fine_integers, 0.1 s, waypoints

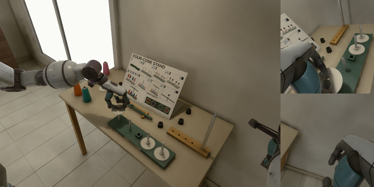R 776 -497 242, -1 -1 -100, 100 0 -1, 20, tips 24 30 133, 25 87 135, 9 54 93. L 552 145 127, -10 -18 -98, -86 52 -1, 5, tips 24 -39 133, 27 -74 135, 9 -54 85. Base. Camera 204 -492 789, 49 62 -61, 79 -61 1
77641,-49709,24226,-22167,-22249,144,2037,2379,2989,13302,2510,8706,13485,851,5426,9284,55200,14520,12670,14557,-25766,1655,463,2416,-3921,13297,2668,-7400,13511,867,-5448,8482,0,0,0

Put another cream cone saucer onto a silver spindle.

77631,-49625,24222,-22202,-22179,1,2161,2389,2926,13275,2471,8706,13474,854,5420,9210,55190,14561,10913,14563,-25708,1455,63,2428,-4217,13167,2668,-7198,13411,870,-5438,8321,-12,37,1
